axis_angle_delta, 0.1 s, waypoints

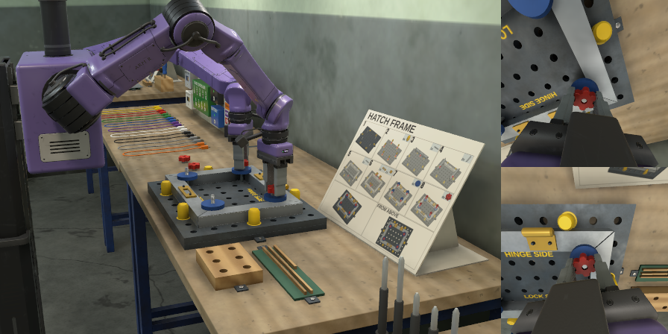R 540 -168 908, 0 0 -100, 22 -98 0, 37. L 531 96 906, 0 0 -100, 54 84 0, 37. Base. Camera 50 -1551 1384, 28 92 -27, 95 -30 -1

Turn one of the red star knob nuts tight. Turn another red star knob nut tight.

right position: 0.1 0.1 0.1; rotation: 0.01 -0.01 -1.00 62.8; gripper: 2.8
left position: 0.0 0.0 0.0; rotation: 0.01 -0.01 -1.00 61.9; gripper: 2.8
base: -0.1 0.0 0.0
